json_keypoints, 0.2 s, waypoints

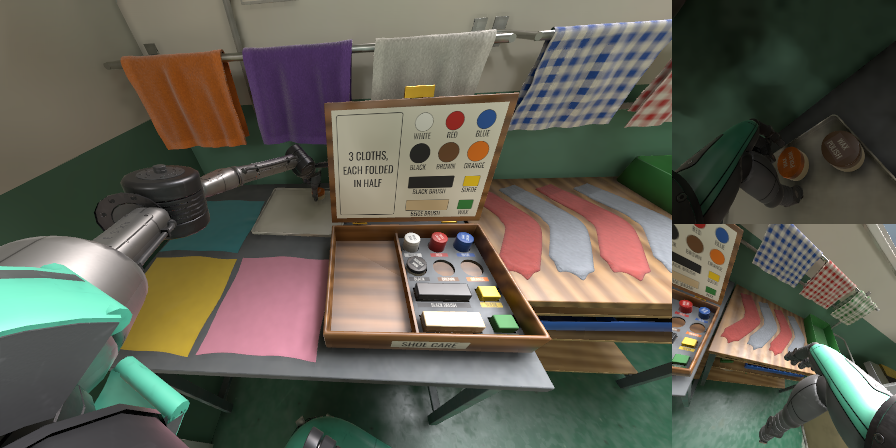R 404 -377 339, 0 0 -100, 100 0 0, 96, tips 15 -12 123, 21 106 124, 4 106 125, -13 107 122, -28 104 102. L 713 421 35, 9 7 -99, -92 -37 -11, 43, tips 15 -7 124, 15 -87 126, 7 -43 74, -10 -40 66, -21 -39 59. Base. Head 26 35. Camera 138 38 491, 65 36 -67, 43 -90 -6
{"right": {"points": [404.1, -377.3, 459.0, 346.1, -377.2, 339.1, 462.1, -377.3, 339.0], "thumb": [14.9, -12.0, 123.1], "index": [21.1, 105.6, 124.2], "middle": [3.9, 106.3, 125.3], "ring": [-12.6, 106.7, 121.6], "little": [-28.2, 104.3, 102.2]}, "left": {"points": [702.7, 412.3, 154.4, 684.2, 409.0, 31.7, 742.7, 432.3, 38.7], "thumb": [15.2, -6.8, 124.3], "index": [15.0, -87.2, 125.7], "middle": [6.7, -43.2, 74.1], "ring": [-9.9, -40.0, 66.1], "little": [-21.2, -39.0, 59.4]}, "base": [0.0, 0.0, 0.000], "head": [0.451, 0.619]}

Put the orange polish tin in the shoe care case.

{"right": {"points": [404.1, -377.3, 459.0, 346.1, -377.3, 339.0, 462.1, -377.3, 339.0]}, "left": {"points": [704.4, 412.5, 151.0, 686.8, 409.5, 28.4, 743.6, 432.2, 35.2], "thumb": [15.2, -10.3, 124.3], "index": [15.0, -85.2, 125.7], "middle": [6.6, -43.2, 74.2], "ring": [-10.0, -40.0, 66.1], "little": [-20.9, -39.0, 59.4]}}
